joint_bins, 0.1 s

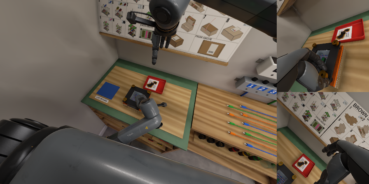R joints 96 44 -62 101 -111 94 -106, 503 48 454, 0 0 -100, 100 0 0, 96, tips 17 -13 122, 29 106 123, 6 107 125, -18 107 121. L joints -5 8 -49 112 -35 -97 79, 412 74 110, 1 -1 -100, -80 -59 0, 18, tips 16 -30 123, 25 -64 124, 6 -66 124, -14 -43 56. Torso joints 770. Base. Head 16 56. Camera 119 20 712, 54 15 -83, 28 -96 0

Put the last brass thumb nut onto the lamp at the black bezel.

128 128 128 128 128 128 128 255 128 128 128 128 128 128 128 128 128 128 128 128 128 128 128 127 128 129 129 9 128 128 128 128 128 128 128 128 128 128 128 128 128 128 128 128 128 128
